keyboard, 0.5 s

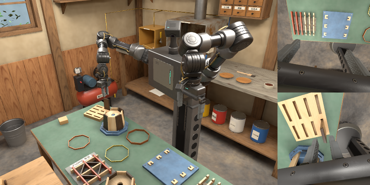R -279 763 1492, 0 100 0, 53 0 85, 27. L 198 496 804, 0 100 0, -53 0 85, 110. Base. Camera 920, -2 45 89, 100 3 0

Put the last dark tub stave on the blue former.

R> f34
